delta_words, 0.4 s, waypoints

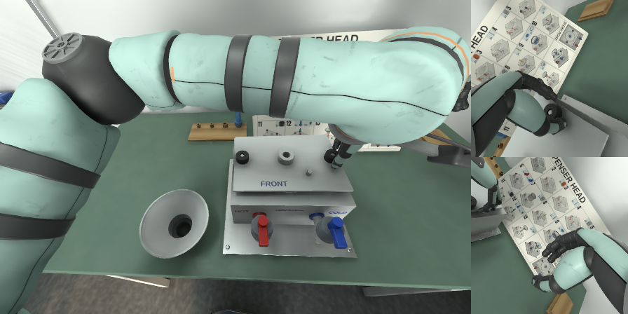R 358 167 219, 0 100 0, -28 0 96, 31, tips 13 17 104, 20 61 105, 6 61 105. L 181 254 217, 1 100 -1, -44 -1 -90, 35, tips 13 -18 104, 21 -61 106, 10 -72 107. Base. Camera 387, -4 75 66, 100 6 0

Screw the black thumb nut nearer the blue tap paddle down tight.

R left 1 tipaway 0t500500500i500500500m500500500 L left 4 away 3 tipaway 1 ccw 25 close 9t500492501i500510500m495493499 B500500500
